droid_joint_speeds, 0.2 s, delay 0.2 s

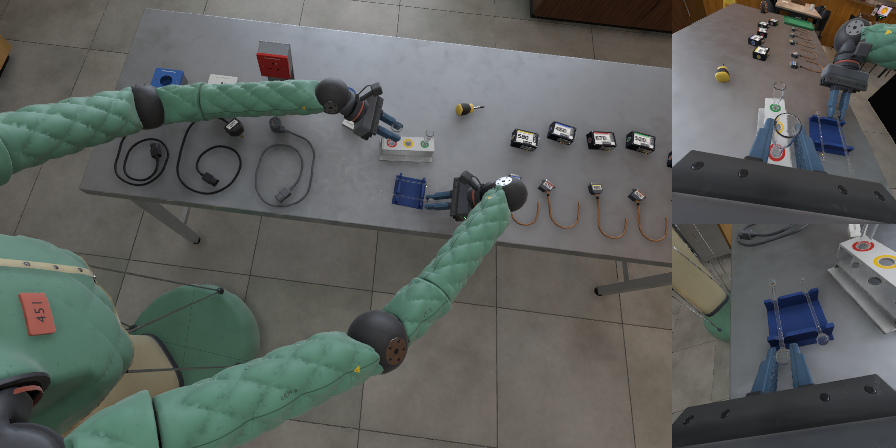R joints 60 19 -53 36 -84 106 -118, 930 -213 19, -49 57 -66, 76 65 0, 17. L joints 44 24 -49 85 -123 40 -13, 954 -13 106, 56 -67 -49, -77 -64 0, 28. Torso joints 751. Camera 474 -334 995, 20 23 -95, 79 -61 2

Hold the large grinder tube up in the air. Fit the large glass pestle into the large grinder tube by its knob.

[0.00, 0.01, 0.00, 0.02, 0.00, 0.01, 0.01, 1.00, 0.01, 0.00, 0.00, 0.02, -0.01, 0.02, 0.02, 0.78, 0.000]
